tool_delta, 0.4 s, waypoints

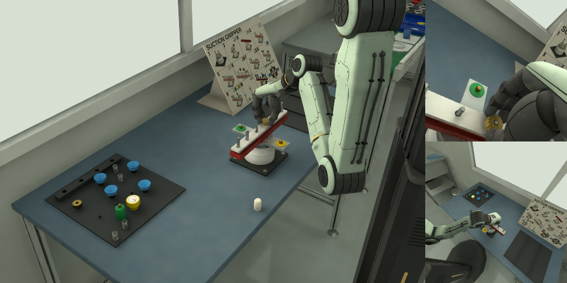R 174 768 1224, 0 100 0, -66 0 75, 15, tips 16 40 147, 32 73 150, 8 76 150, -13 49 72. Base. Camera 916, 0 57 82, 100 1 0

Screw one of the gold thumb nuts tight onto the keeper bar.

R500500499500500546485t511526490i497489496m500482492r500502496 B500500500
